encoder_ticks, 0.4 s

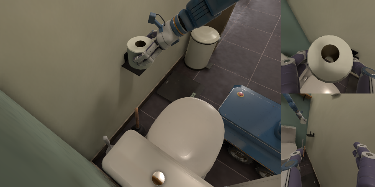R joints 98 41 70 78 -87 -83, 594 -329 902, 52 85 -6, 82 -48 31, 126, tips 0 -75 146, 12 74 147, -12 74 147. L joints 132 52 95 31 27 31, 612 570 892, 60 38 -70, 54 -84 0, 83, tips 0 54 146, 12 -47 147, -12 -46 147. Torso joints 730. Camera 304 903 1287, 39 -41 -82, -74 -67 -2
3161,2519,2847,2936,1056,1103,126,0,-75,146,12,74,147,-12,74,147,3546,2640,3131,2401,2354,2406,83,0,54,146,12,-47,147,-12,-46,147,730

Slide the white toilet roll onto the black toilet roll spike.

3161,2519,2847,2936,1055,1103,126,0,-75,146,12,74,147,-12,74,147,3460,2509,3053,2165,2227,2660,69,0,46,146,12,-40,147,-12,-39,146,730
